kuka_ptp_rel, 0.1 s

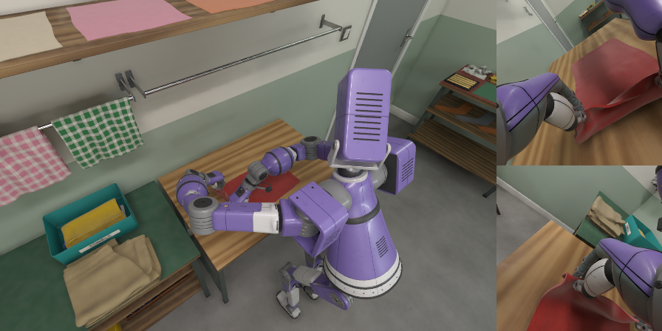R joints 89 -1 -87 90 64 -55 -1, 357 238 76, 0 1 -100, 0 100 1, 0, tips 14 43 122, 22 56 126, 5 56 126, -12 49 121. L joints 112 56 -115 77 -32 50 90, 519 244 73, 3 -14 -99, -18 97 -15, 0, tips 19 -48 121, 20 -58 126, 4 -48 121, -13 -51 121. Torso joints 438. Base. Camera -122 562 1052, 52 -40 -75, -59 -81 2

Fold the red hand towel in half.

R: PTP_REL {A1 0.40, A2 1.44, A3 0.59, A4 1.94, A5 0.39, A6 -0.50, A7 0.36}
L: PTP_REL {A1 1.48, A2 -0.41, A3 -0.57, A4 1.43, A5 -1.24, A6 -0.45, A7 2.00}
